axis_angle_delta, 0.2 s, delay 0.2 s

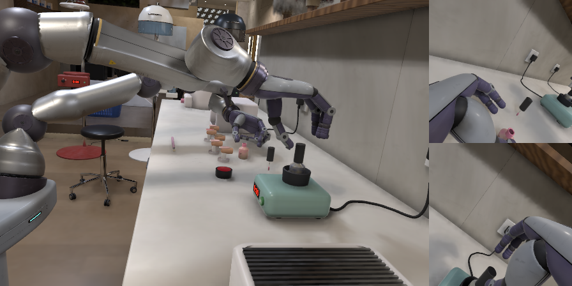R 766 53 162, 41 14 -90, 85 30 43, 45, tips 17 21 137, 25 83 138, 6 82 138, -15 82 134. L 648 398 56, 4 -89 -45, -100 -5 0, 54, tips 16 -17 137, 26 -87 138, 5 -87 138, -11 -30 88. Camera 679 -611 303, -13 96 -26, 98 16 8

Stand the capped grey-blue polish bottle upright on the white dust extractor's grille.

right position: 0.5 0.1 -3.2; rotation: 0.18 -0.90 0.39 0.1; gripper: 3.8; thumb: 0.1 0.6 -0.1; index: 0.0 -0.4 -0.1; middle: 0.0 -0.3 -0.1; ring: 0.0 -0.2 0.0
left position: -0.8 -1.4 -3.1; rotation: -0.08 0.04 -1.00 1.2; gripper: 3.2; thumb: 0.1 -1.1 -0.1; index: -0.1 0.8 -0.1; middle: 0.0 0.7 -0.1; ring: 0.0 0.1 -0.2
